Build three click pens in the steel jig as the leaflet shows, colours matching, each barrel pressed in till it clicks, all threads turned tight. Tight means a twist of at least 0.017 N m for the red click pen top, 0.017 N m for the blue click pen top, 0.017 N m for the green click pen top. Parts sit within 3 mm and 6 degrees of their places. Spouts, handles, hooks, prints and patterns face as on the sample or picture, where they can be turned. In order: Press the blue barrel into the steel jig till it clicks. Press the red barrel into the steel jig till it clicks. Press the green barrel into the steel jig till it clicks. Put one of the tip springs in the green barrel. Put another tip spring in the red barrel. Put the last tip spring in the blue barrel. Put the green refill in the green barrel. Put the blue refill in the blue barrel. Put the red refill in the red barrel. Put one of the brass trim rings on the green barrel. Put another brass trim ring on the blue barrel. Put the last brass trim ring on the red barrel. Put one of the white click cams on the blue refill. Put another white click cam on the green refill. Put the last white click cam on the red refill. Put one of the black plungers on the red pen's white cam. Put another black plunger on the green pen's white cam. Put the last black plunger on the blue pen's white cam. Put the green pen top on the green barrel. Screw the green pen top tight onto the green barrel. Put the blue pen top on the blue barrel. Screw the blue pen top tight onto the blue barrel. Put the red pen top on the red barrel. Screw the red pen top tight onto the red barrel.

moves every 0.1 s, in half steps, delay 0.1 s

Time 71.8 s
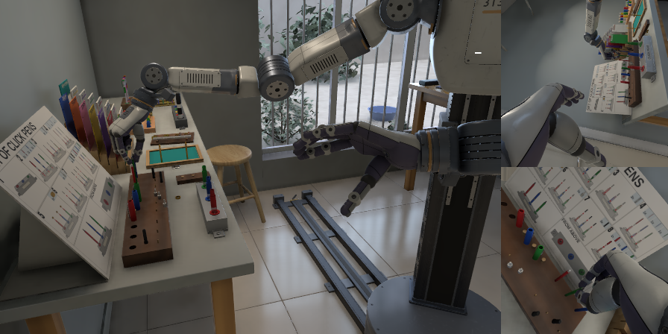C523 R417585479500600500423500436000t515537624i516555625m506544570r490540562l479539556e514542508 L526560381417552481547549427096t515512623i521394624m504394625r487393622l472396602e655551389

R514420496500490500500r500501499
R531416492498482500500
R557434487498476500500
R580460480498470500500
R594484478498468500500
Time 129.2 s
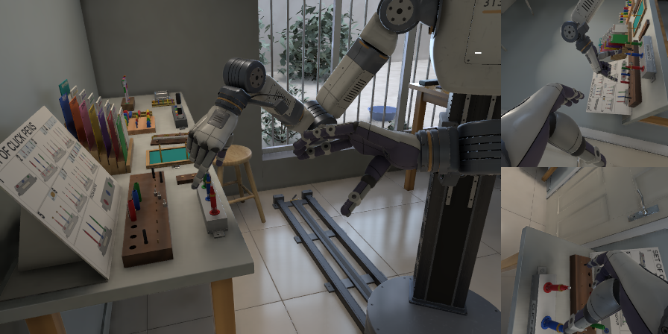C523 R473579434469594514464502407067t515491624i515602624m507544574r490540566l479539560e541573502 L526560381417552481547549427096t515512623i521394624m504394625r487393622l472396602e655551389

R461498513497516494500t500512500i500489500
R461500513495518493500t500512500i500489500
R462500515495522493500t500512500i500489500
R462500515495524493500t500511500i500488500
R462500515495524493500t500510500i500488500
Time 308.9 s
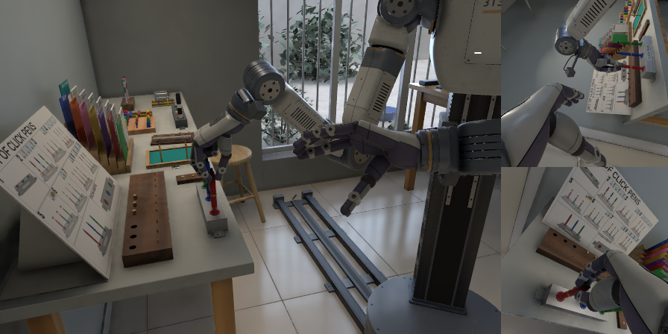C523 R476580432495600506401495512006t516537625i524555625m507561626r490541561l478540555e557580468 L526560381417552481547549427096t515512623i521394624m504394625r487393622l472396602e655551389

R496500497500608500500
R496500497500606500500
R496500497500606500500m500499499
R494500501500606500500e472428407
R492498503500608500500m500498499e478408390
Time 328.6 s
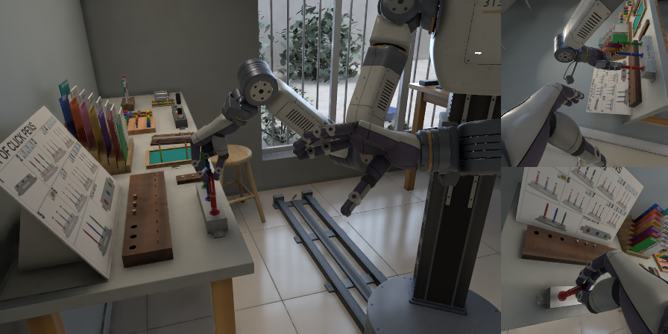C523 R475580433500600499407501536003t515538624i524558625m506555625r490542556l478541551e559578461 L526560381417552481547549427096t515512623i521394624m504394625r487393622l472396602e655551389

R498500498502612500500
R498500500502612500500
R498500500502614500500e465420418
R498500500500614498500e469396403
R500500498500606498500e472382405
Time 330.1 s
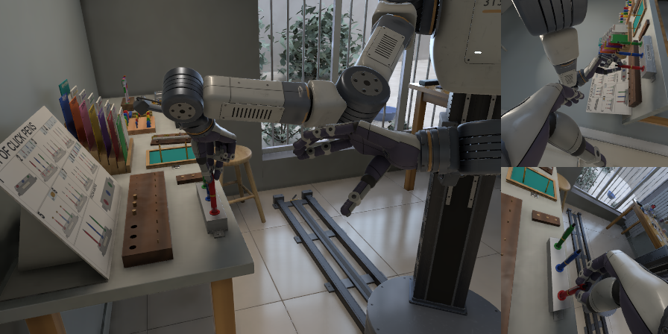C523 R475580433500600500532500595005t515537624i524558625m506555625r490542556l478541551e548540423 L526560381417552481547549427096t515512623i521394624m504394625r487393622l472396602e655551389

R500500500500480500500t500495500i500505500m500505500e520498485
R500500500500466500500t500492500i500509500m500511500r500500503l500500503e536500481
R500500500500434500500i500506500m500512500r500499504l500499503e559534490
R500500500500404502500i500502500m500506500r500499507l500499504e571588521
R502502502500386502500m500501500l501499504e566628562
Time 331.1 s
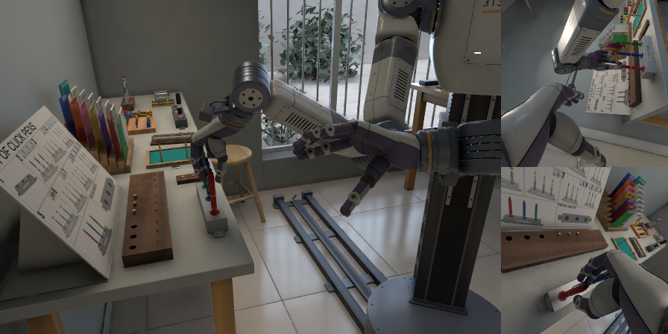C523 R475580433500600500414500550022t515528624i524565625m506566625r490540565l478540558e566570441 L526560381417552481547549427096t515512623i521394624m504394625r487393622l472396602e655551389

R500500502498382500500l501499501
R499500504498382500500
R497500504498382500500
R497500504498382500500
R499500504498382498500
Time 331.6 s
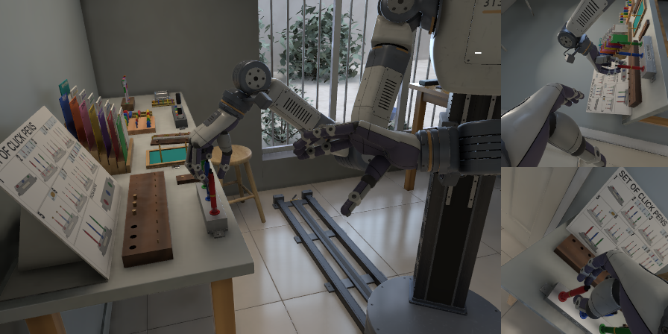C523 R476580432499600501418500443022t515528624i524565625m506566625r490540566l479539559e559579463 L526560381417552481547549427096t515512623i521394624m504394625r487393622l472396602e655551389

R499500504500380498500
R497500504500382498500
R494498503498382498500e404456571
R494498503498382496500e393438594
R497498504499384496500e387418605
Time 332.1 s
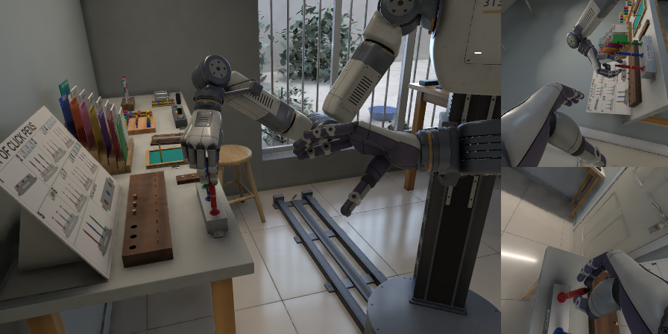C523 R476580432498600501496501400022t515528624i524565625m506566625r490540566l479539559e542574477 L526560380417552481547549427096t515512623i521394624m504394625r487393622l472396602e655551389

R497498506499394496500e396406588
R495498507498414496500e417408557
R495498505498450498500
hold
hold
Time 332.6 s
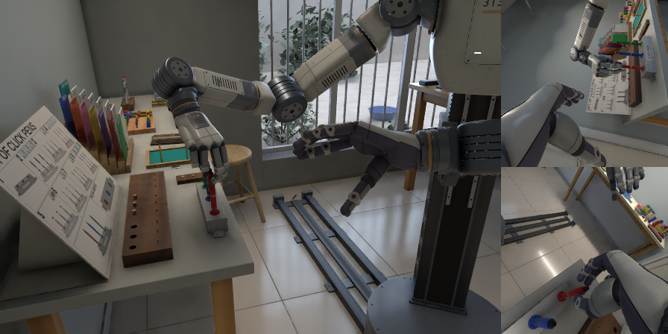C523 R475580433499600500563500423022t515528624i524565625m506566625r490540566l479539559e520554494 L526560380417552481547549427096t515512623i521394624m504394625r487393622l472396602e655551389

R498498502500500498500
hold
hold
Rt500504500i500497500m500496500
hold
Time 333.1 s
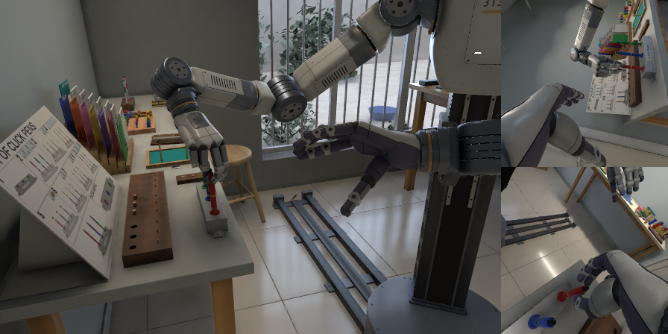C523 R475580433500600500563500423022t515528624i524565625m506566625r490540566l479539559e520554494 L526560381417552481547549427096t515512623i521394624m504394625r487393622l472396602e655551389

Ri500496500m500495500
Rt500503500i500496500m500495500
Rt500503500m500495500
Rt500503500i499496500m500496500
Rt500503500i499496500
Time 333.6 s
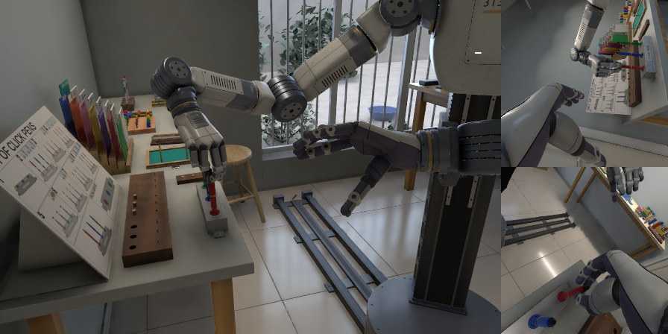C523 R475580433500600500563500423009t515534624i524559625m506557625r490540566l479539559e519554494 L526560381417552481547549427096t515512623i521394624m504394625r487393622l472396602e655551389

Rt500499500i500501500m500499500
Rt500504499i500500499m500498499r500500499l500500499
Rt501505498r500500497l500500497
R500500500500512500500t500504499e501498520
R500500500500534500500m500498499r500500497l501500497e507504541
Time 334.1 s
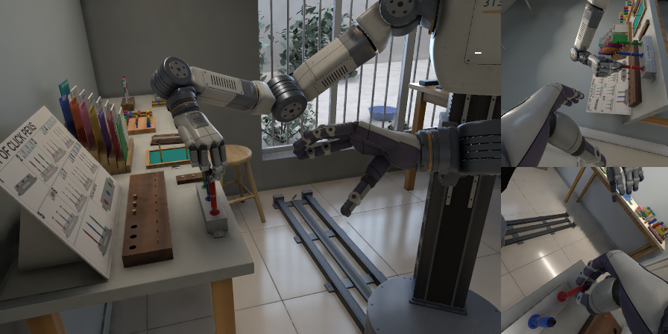C523 R475580433500600500561500421006t515536624i524558624m506557625r490540564l479539557e520554495 L526560380417552481547549427096t515512623i521394624m504394625r487393622l472396602e655551389

R500500500500564500500r500500497l500501498
R502500500500592500500
R502500500500610500500t500503499i500499500m500497499r500501498l500501498
R502500500500618500500t500505499i500498500r500501498e570562523
R502500498500620500500t500506498m500496498r500501498l500501498
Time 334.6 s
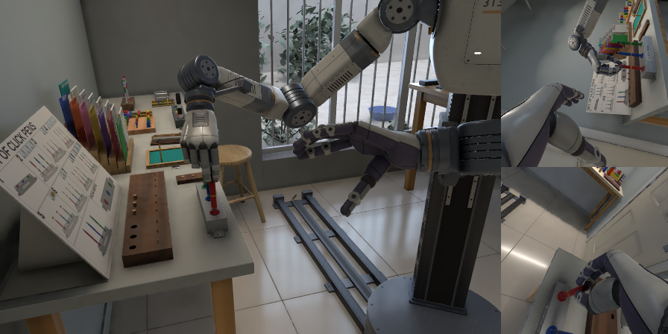C523 R475580433500600500498500400006t515536624i524558624m506557625r490541560l479540554e528562504 L526560381417552481547549427096t515512623i521394624m504394625r487393622l472396602e655551389

R502500498500620500500t500507498i499498500r500501497l500501498e562554484
R500500498500618502500t500508498i499497500m499495498
R499500496500620502500i499497499l500501498
R499502496502620500500t500509498i499496499m499494498r499501498
R501502496502618500500t500509497i499496498m500494498
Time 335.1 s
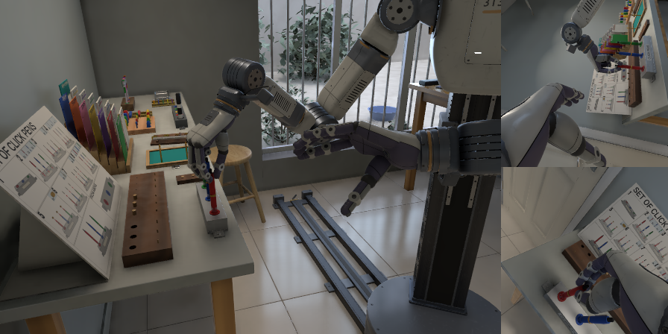C523 R475580433500600499408500460004t515537624i523557625m506556625r490542557l478542551e543576496 L526560381417552481547549427096t515512623i521394624m504394625r487393622l472396602e655551389

R499500496502618500500e524512386
R499502496502620500500
R499500496502620500500e520490360
R499500496502620500500e532474339
R501500496502620498500e526456339
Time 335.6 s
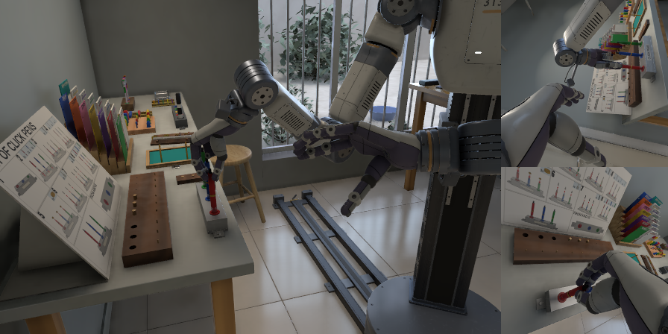C523 R475580433499600499419500559004t515537624i523556624m506555625r489542556l478542551e550575464 L526560381417552481547549427096t515512623i521394624m504394625r487393622l472396602e655551389

R501500496502618498500e516430345
R500500498502620498500e507406348
R499500496502618498500e496380357
R501500494502612498500e477368386
R501500494502600498500e462372422
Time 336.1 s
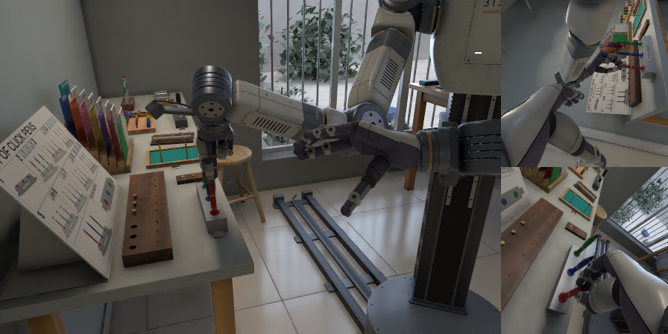C523 R474580434499600499499501600004t515537624i523556624m506555625r489542556l478542551e552559435 L526560381417552481547549427096t515512623i521394624m504394625r487393622l472396602e655551389

R501500494500570498500e464404456
R501500496500536498500
Rt499508498i500497500m500495498r500501500
Rt498506498i500498500m500496498
hold
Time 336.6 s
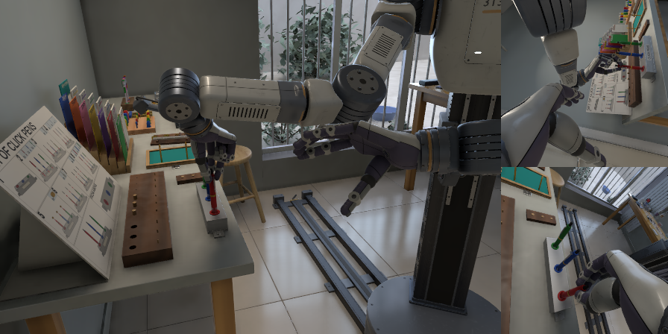C523 R475580433500600500539500592004t515537624i523556625m506556625r490543556l478542551e546539424 L526560381417552481547549427096t515512623i521394624m504394625r487393622l472396602e655551389

hold
Rt499506498
R500500498500498500500t500503499i500499499m500498499
R500500498500496500500t501500500i500501500m500499500e505494493
R500500500500494500500t500498500i500502500m500502500e509490489
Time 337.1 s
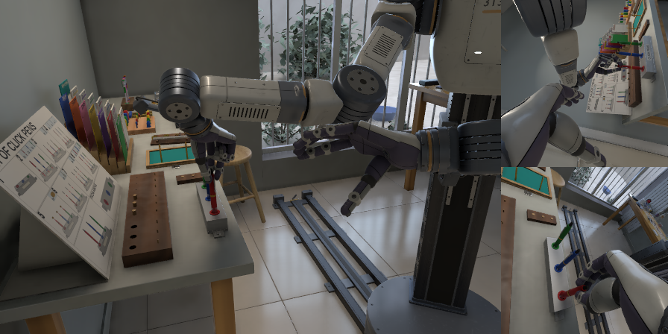C523 R475580433500600500538500593006t515536624i524557625m506556625r490543556l478542551e546539424 L526560381417552481547549427096t515512623i521394624m504394625r487393622l472396602e655551389

R500500500500492500500t500496500i500504500m500504500e511492489
R500500500500486500500t499492500i500508500m500510499r500499502l500499501e517496488
R500500500500476500500t500493500m500509500r500500504l501498505e524496485
R500500498500454500500t500496500m500506500r500498506l500499503
R500500500500424502500m500501500r500499503l501499506e568548493
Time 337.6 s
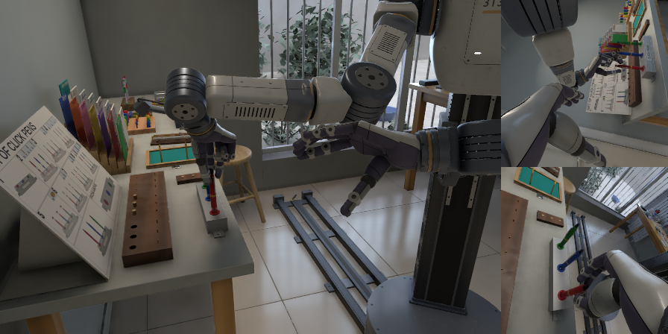C523 R475580433500600500525500597022t515528624i523565625m506566625r490542559l478540554e550538421 L526560380417552481547549427096t515512623i521394624m504394625r487393622l472396602e655551389

R502502502500402502500r500497504l501499504e574594523
R502500502500392502500r500498503e562624561
R500500500502388500500r500499503l500500502e537632596
R500502498502388500500l500500501e525614602
R502504500500390500500r500501502l500500501
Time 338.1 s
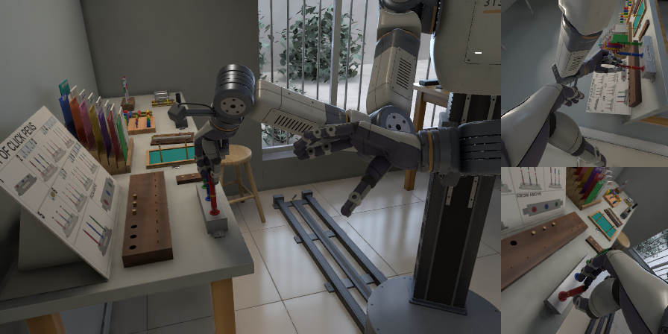C523 R475580433500600500442500582023t515528624i524565625m506566625r490539564l478539559e564560431 L526560381417552481547549427096t515512623i521394624m504394625r487393622l472396602e655551389

R502502500498390498500e521558570
R502500502500390500500e498556591
R499500504500392502500e466556625
R499502504500390500500e455542623
R499500504498388498500
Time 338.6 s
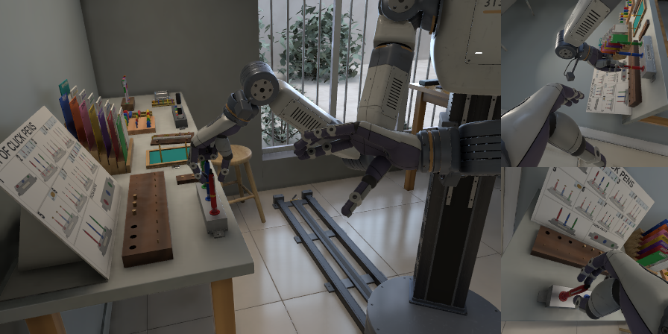C523 R476581432499600501400499490023t515528624i523565625m506566625r490540566l478539559e562579461 L526560381417552481547549427096t515512623i521394624m504394625r487393622l472396602e655551389

R499500504498392498500
R499500504498392498500
R497500504500392498500
R497500504500392498500
R495500505498390498500
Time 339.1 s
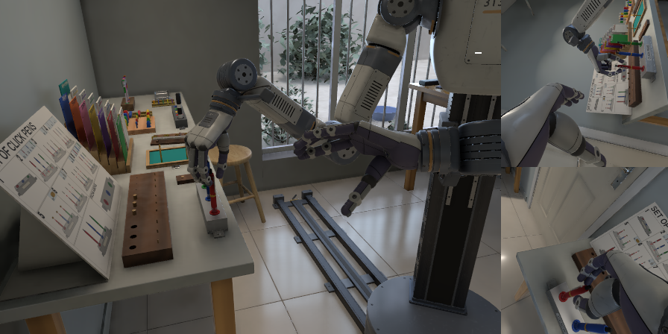C523 R476581433499600501450501413023t515528624i523565625m506566625r490540566l478539559e548578478 L526560381417552481547549427096t515512623i521394624m504394625r487393622l472396602e655551389

R494500503498390498500e416452553
R494498503498390498500e401434579
R496500502500390498500e393410592
R495500507499398496500e399398576
R495498507499410496500e415398543
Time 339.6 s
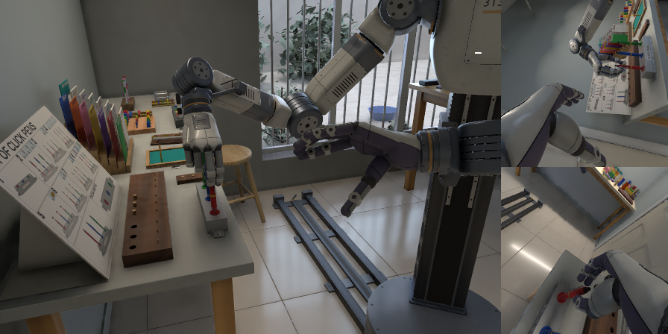C523 R476581432499600501542501409023t515528624i524565625m506566625r490540566l478539559e525560496 L526560381417552481547549427096t515512623i521394624m504394625r487393622l472396602e655551389

R495498505500438498500e442424518
R494496503500470498500
R496498502
hold
hold
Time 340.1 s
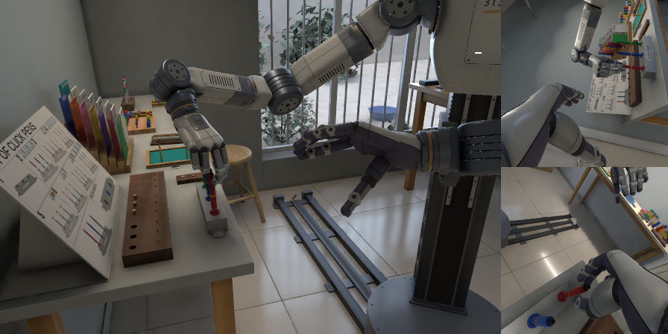C523 R475581433500600500566500425023t515528624i523565625m506566625r490540566l478539559e517550497 L526560381417552481547549427096t515512623i521394624m504394625r487393622l472396602e655551389

Rt500504500i500497500m500496500
hold
Rt500504500i500497500m500496500
Rt500504500i500497500m500496500
Ri500497500m500496500
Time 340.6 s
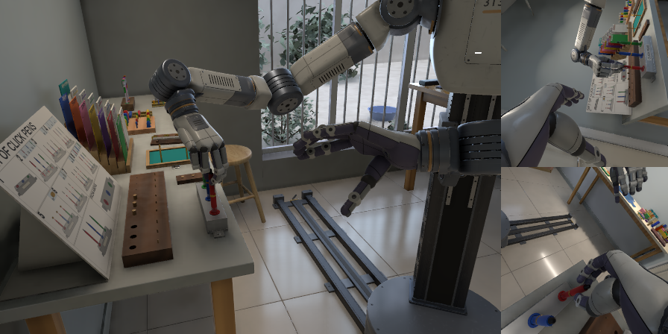C523 R475581433500600500566500425015t515532624i523562625m506562625r490540566l478539559e517550497 L526560381417552481547549427096t515512623i521394624m504394625r487393622l472396602e655551389

Rt500503500i500497500m500496500
Rt500503500i500496500m500495500
Rt500504500m500495500
Rt500499500i500496500m500501500
Ri500496500
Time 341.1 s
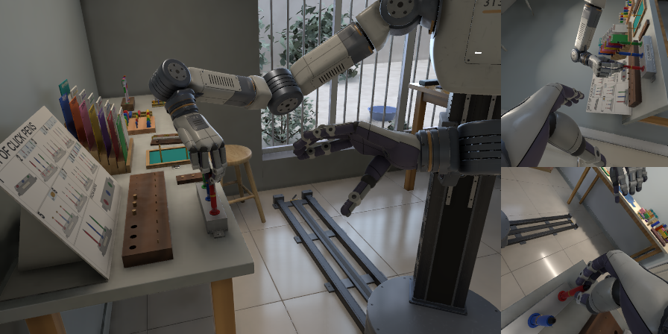C523 R475581433500600500566500425007t515535625i524557625m506557626r490540566l478539559e517550497 L526560381417552481547549427096t515512623i521394624m504394625r487393622l472396602e655551389

Ri500496500
Rt500504499i500500499m500497499
Rt501508498i499499499m500495499r500500498l501500498
Rt501506499i499500499m500496499r500500497
R500500500500502500500i499498499l501500497
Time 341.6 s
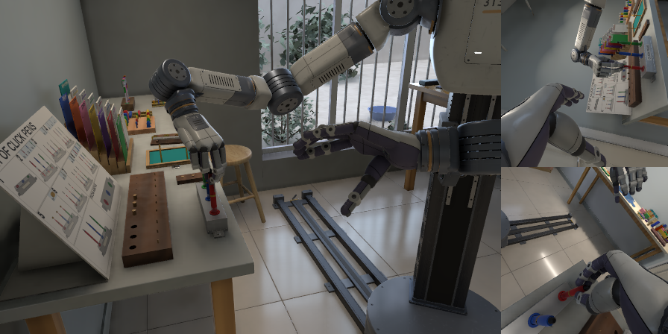C523 R475581433500600500566500425006t515535624i523556625m506556625r490540564l479539558e517550497 L526560381417552481547549427096t515512623i521394624m504394625r487393622l472396602e655551389

R500500500500520500500t500506499r500500497
R502500500500544500500t500507498i500497499m500496498r500500497l500500498
R502500500500574502500l500500498
R502502500500596502500t500507498i500496499r500500497l500500498
R502502500500608500500t500508497i499496499l501501498
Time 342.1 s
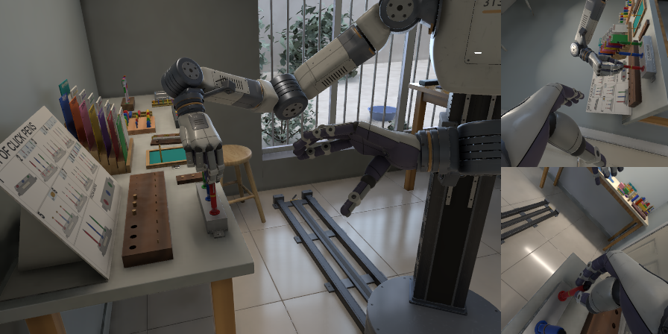C523 R475581433500600501525501403005t515536624i524556625m507556625r490540560l479540555e524558505 L526560381417552481547549427096t515512623i521394624m504394625r487393622l472396602e655551389

R502500500498612500500t500509497m499495498r500501497l501501498e565560522
R502500500500610500500t500510497i499496499l500501498
R502502498500610500500r500501498
R500502498500610500500l500501498e549546470
R500502498500610500500r500501499
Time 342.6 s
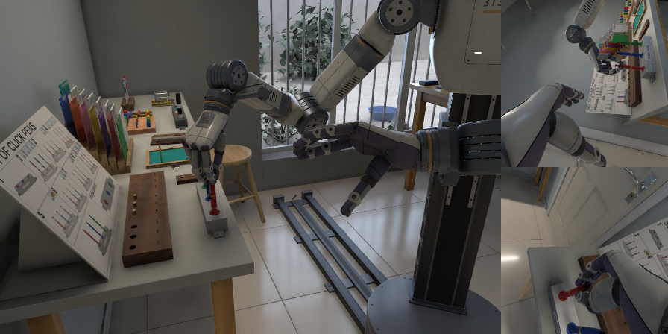C523 R475581433500600500435500424004t515537624i524555625m506556625r490541557l478541552e539571506 L526560381417552481547549427096t515512623i521394624m504394625r487393622l472396602e655551389

R499502496500610500500
R499502496502612500500
R499502496502610500500r499501499
R499502496502610500500
R499502496502612500500
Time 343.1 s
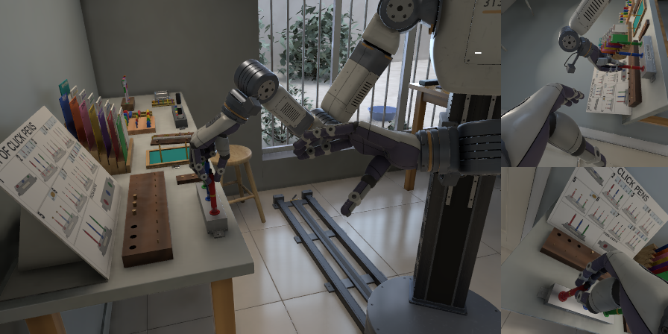C523 R475581433500600499400500509004t515537624i524555625m506556625r490542556l479542551e545577486 L526560381417552481547549427096t515512623i521394624m504394625r487393622l472396602e655551389

R500502498502610498500e509488380
R500502498502612498500e526478354
R500502498502610498500e539462334
R499502496502612498500e538438326
R501502496502610498500e521414338
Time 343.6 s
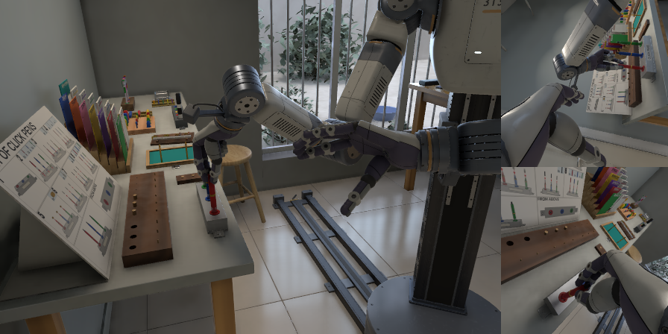C523 R475581433499600499443501582004t515537624i524555625m506556625r490542556l478542551e550573459 L526560381417552481547549427096t515512623i521394624m504394625r487393622l472396602e655551389

R501502496502610498500e500392361
R501502496502608498500e480376388
R501502496502596498500t499509497m500494497r500501500e463378420
R501502496502580498500e457392449
R499502496500550498500
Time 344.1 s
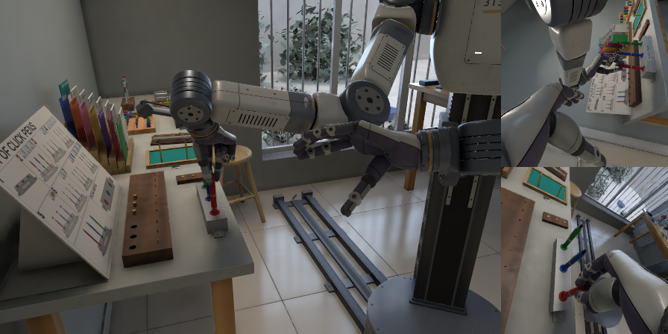C523 R475581433500600500535500594003t515537624i524555625m506556625r490543556l478542551e547542425 L526560381417552481547549427096t515512623i521394624m504394625r487393622l472396602e655551389

R499502496500520500500
hold
hold
hold
hold
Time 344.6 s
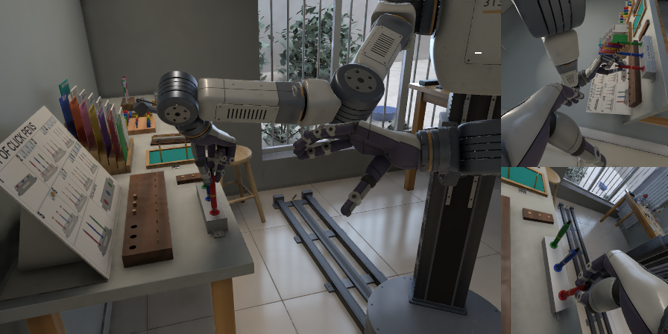C523 R475581433500600500543500590004t515537624i524555625m506556625r490543556l478542551e545539424 L526560381417552481547549427096t515512623i521394624m504394625r487393622l472396602e655551389

hold
hold
hold
hold
hold
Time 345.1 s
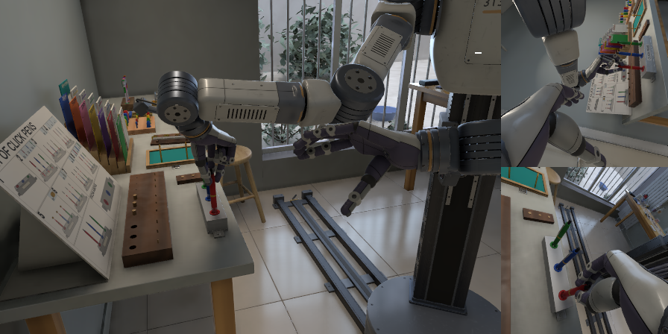C523 R475581433500600500543500590004t515537624i524555625m506556625r490543556l478542551e545539424 L526560381417552481547549427096t515512623i521394624m504394625r487393622l472396602e655551389

hold
R500502500500498500500t498508498i499497499m500495498e503492494
R500502500500496500500t499504499i500499499m500498499e507490491
R500502500500492500500t500499500i500501500m500501500e509492489
R500502498500488500500t500498500i500503500m500503500e513496488
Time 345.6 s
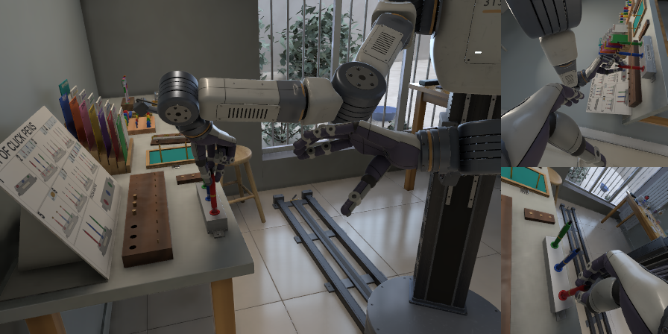C523 R475581433500600500540500591005t515536624i524556625m506557625r490543556l478542551e546538423 L526560381417552481547549427096t515512623i521394624m504394625r487393622l472396602e655551389

R500500498500480500500t500496500i500505500m500505500e520496485
R500500500500466500500t500492500i500510500m500509500r500499502l500498502e532498480
R500500500500436500500t500494500m500509500r500500504l500498505
R500500502500408500500m500505500r500499505l500499504e577574504
R502498502500390502500i500501500r500499503l500499503e576618541
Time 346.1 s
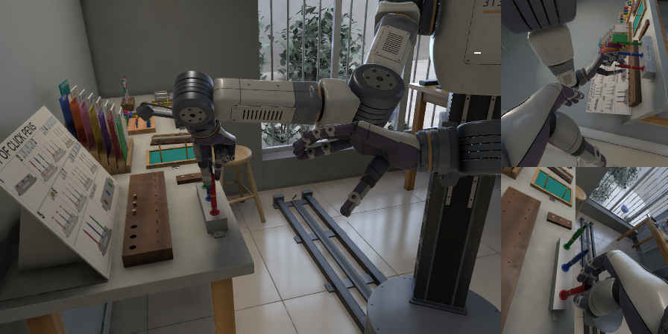C523 R475582433500600499498501600023t515529624i524566625m506567625r490542560l478540555e557543420 L526560380417552481547549427096t515512623i521394624m504394625r487393622l472396602e655551389

R502498500500386502500m500499500r500497504l500500502e556634577
R502500498500386500500r500498504e535626602
R502502498502386500500l501500502e526600595
R502500500500386500500r500500502
R502500500500384500500l501500502e509560584
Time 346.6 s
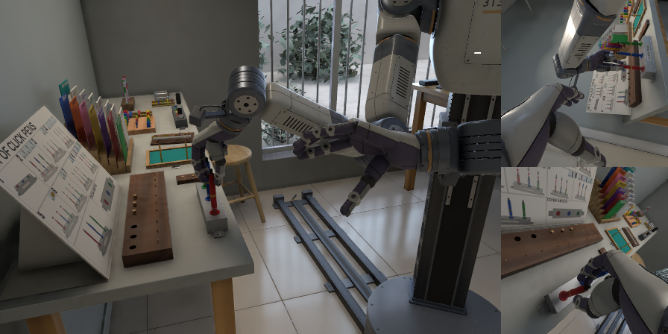C523 R475582432500600500415500553022t515528624i524566625m506566625r490540565l478539558e568570441 L526560381417552481547549427096t515512623i521394624m504394625r487393622l472396602e655551389

R500498502498388500500e475560622
R499500504500388500500l500500502e455550635
R497500506498398500500r500500501e443532636
R499500504498414500500e446516610
R500498502498448498500
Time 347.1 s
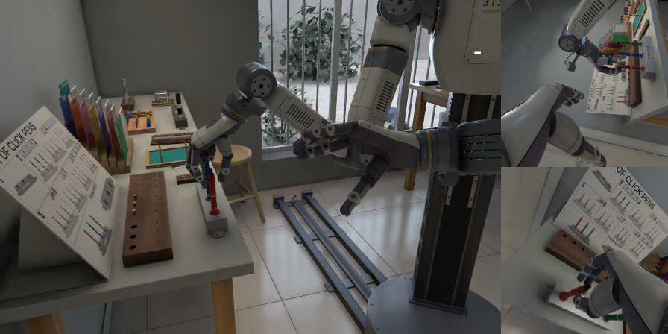C523 R476581433499600501406499467022t515528624i524566625m506566625r490540566l478539560e558581471 L526560381417552481547549427096t515512623i521394624m504394625r487393622l472396602e655551389

R500498500498480498500
hold
hold
hold
R498500502
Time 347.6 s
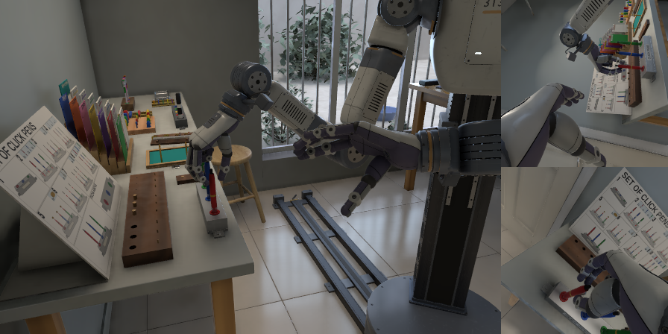C523 R476581433500600500409500458022t515528624i524566625m506566625r490540566l478539560e557581473 L526560381417552481547549427096t515512623i521394624m504394625r487393622l472396602e655551389

R498500502
R498502502
hold
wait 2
Rt500505500i500496500m500496500
hold
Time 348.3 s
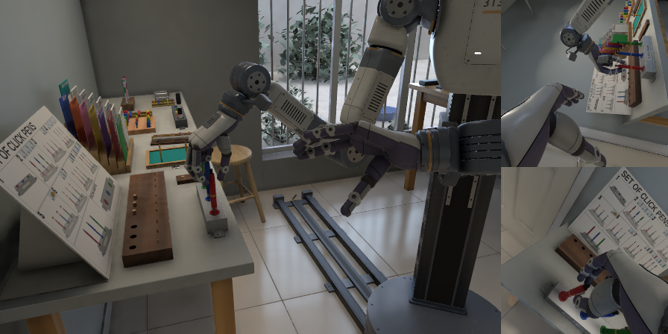C523 R475581433500600500409500459022t515528624i524566625m506566625r490540566l478539560e557581473 L526560381417552481547549427096t515512623i521394624m504394625r487393622l472396602e655551389

Rt500505500m500496500
Rt500504500i500496500m500496500
Rt500504500m500496500
Rt500504500i500496500m500496500
Rt500499500i500496500m500496500
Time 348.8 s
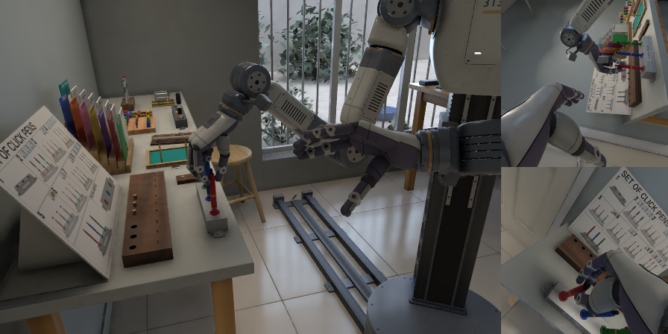C523 R475581433500600500409500459009t515535625i524559625m506559625r490540566l478539560e557581473 L526560381417552481547549427096t515512623i521394624m504394625r487393622l472396602e655551389

Ri500496500m500496500
Rt500499500i500496500m500501500
Ri500495500
Ri499495500
Rt500505498i499499499m500497499r500501499l501500499
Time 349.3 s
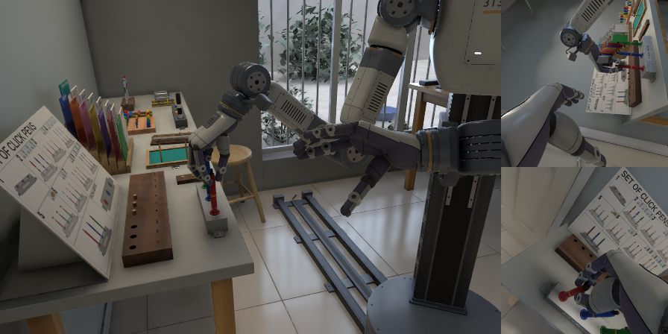C523 R475581433500600500409500459008t515533625i524555626m506558625r490540566l478539560e556581473 L526560381417552481547549427096t515512623i521394624m504394625r487393622l472396602e655551389

Rt501508498i499499499m500495499r500500497l501500497
Rt501507498i499500499m500496499
R500500500500510500500i499498499r500500497
R500500500500530500500t501507499i499497499m500497499r500500497l500500498e506498487
R500500498500556500500t501507498i499496498m500496499r500500497l500500498e504498487
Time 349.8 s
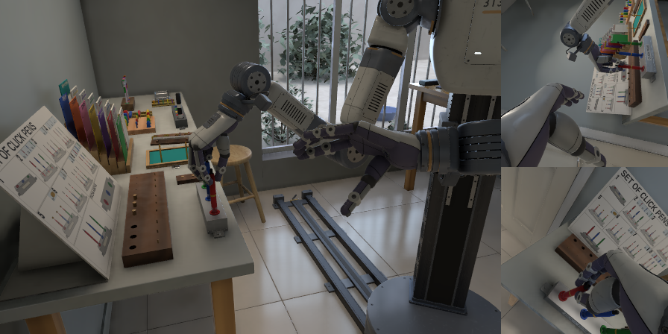C523 R475581433500600500408500461005t515535624i524555625m506557625r490540563l479539557e557581473 L526560381417552481547549427096t515512623i521394624m504394625r487393622l472396602e655551389

R500500498502584500500r500500497l500500498
R500502498502600500500t501508497r500500497l501501498e508486438
R500502498500606500500t501509497i499496499m500496498l501501498
R500502498500606500500t501510497i499495499m499495498r500501498l500501498
R498502498500606500500t501510497m499494497r500501498l500500498
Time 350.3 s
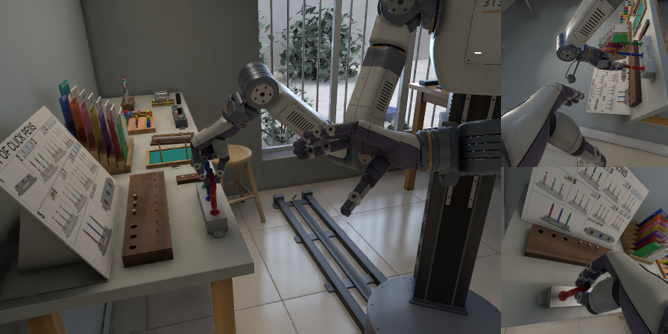C523 R475582433500600499408500538005t515536624i523554625m507557625r490540559l479540553e559577457 L526560380417552481547549427096t515512623i521394624m504394625r487393622l472396602e655551389

R500502498502600500500l500501498
R500502500502590500500r500501499
R500500500502564500500t504508498i500499499r500501499l500501499
R500500500500532498500t505507498
Rr499502499
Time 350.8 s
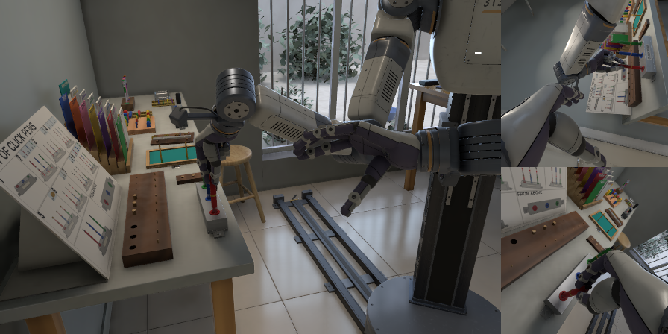C523 R475582433499600501456499590003t512536624i523552624m506557625r490541557l478541551e555567443 L526560380417552481547549427096t515512623i521394624m504394625r487393622l472396602e655551389

hold
R500500500500500500500
Rt503506499m500495498
R500500498500498500500t501502500i500499500m500498499
R500502500500494500500t500499500i500501500m500501500r500499500
R500502500500492500500t500497500i500504500m500503500
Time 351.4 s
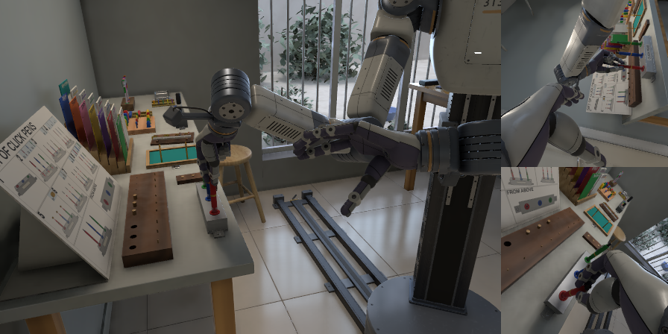C523 R475582433500600500457500590004t513536624i524553624m506558626r490543556l478542551e555567443 L526560381417552481547549427096t515512623i521394624m504394625r487393622l472396602e655551389

R500500500500488500500t500495500i500506500m500505500
R500500500500480500500t501492500i501512501m500509500r500500503l501498502
R500500500500466500500t502495500i500510501m500506500r500499504l501498506
R500500500500434500500r500499507l500499504
R502500500500404500500l500499503
